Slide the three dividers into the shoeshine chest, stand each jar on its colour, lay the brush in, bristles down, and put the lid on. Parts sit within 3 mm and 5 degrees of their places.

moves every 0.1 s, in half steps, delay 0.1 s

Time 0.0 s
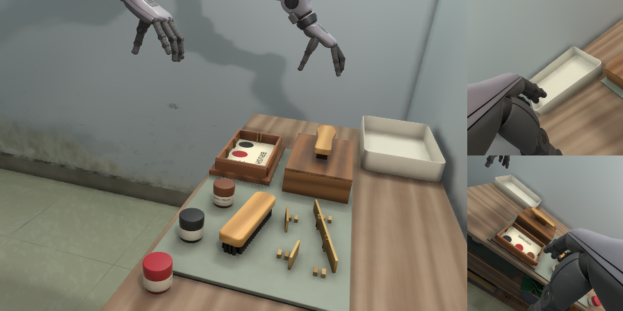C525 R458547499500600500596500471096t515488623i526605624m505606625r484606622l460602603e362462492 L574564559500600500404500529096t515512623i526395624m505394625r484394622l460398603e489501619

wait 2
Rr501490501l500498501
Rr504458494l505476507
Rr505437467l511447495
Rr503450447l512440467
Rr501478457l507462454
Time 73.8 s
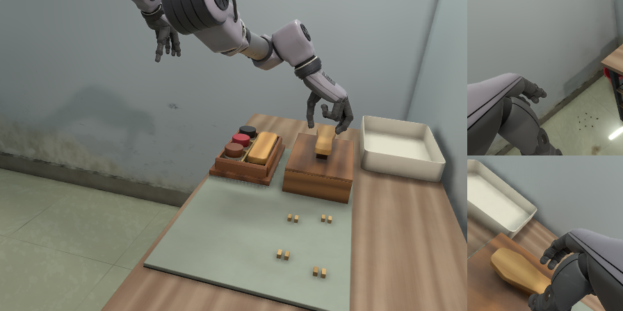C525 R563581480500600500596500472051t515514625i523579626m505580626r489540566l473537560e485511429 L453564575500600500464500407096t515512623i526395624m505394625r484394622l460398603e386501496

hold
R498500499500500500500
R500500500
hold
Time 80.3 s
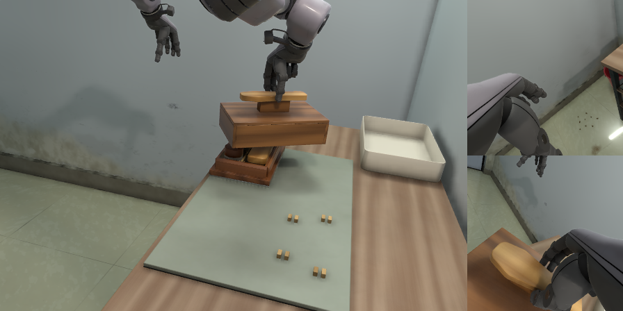C525 R531565491499600500474500597039t515519625i523574626m505573625r488543556l472540550e499500400 L453564575500600500464500407096t515512623i526395624m505394625r484394622l460398603e386501496

R484494508500462500500
R484494508500460500500
R484496508500462500500
R484498508499462502500
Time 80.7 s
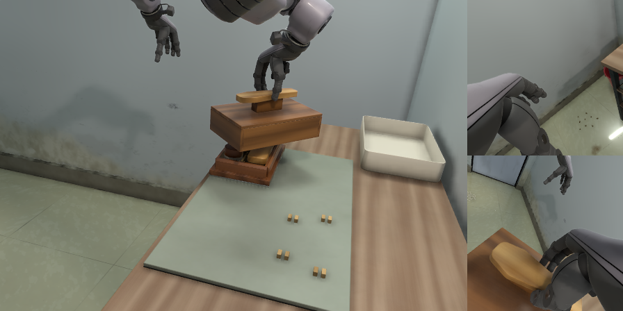C525 R527565492500600500448500585039t515519625i523574626m505573625r488543556l472540550e500501406 L453564575500600500464500407096t515512623i526395624m505394625r484394622l460398603e386501496

R485498506499462502500
R488498506500462500500
R488500506500462500500
R488502506500462500500
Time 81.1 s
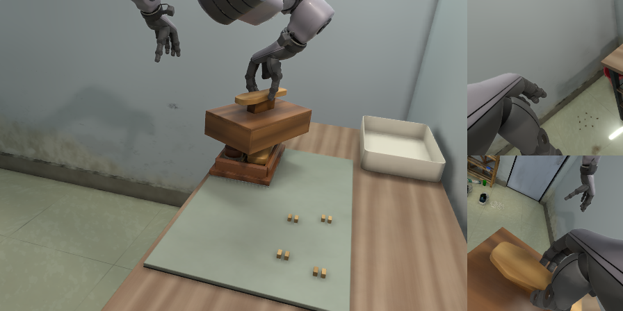C525 R523566494499600500427500568039t515519625i523574626m505573625r488543556l472540550e499503415 L453564575500600500464500407096t515512623i526395624m505394625r484394622l460398603e386501496

R489502507500460500500
R492504504500462500500
R495506503498464499500
R496508502498470499500
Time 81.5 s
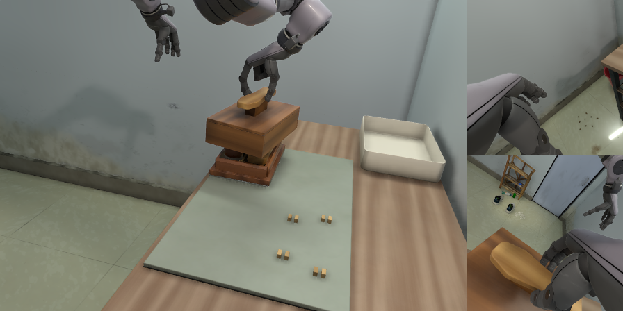C525 R521568495499600500411499545039t515519625i523574626m505573625r488543556l472540550e497505424 L453564575500600500464500407096t515512623i526395624m505394625r484394622l460398603e386501496

R499516502500480500500
R502526501499488502500t505535488m500483494
R502536501
R502540501
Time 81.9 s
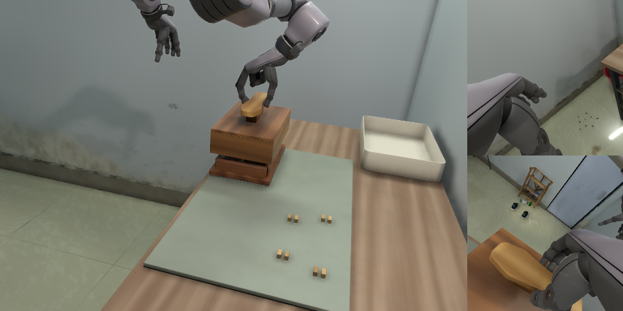C525 R520573495499600499405499530039t515519625i523574626m505573625r488543556l472540550e495505432 L453564575500600500464500407096t515512623i526395624m505394625r484394622l460398603e386501496

R503540500
R503536500
R503526502
R502516501
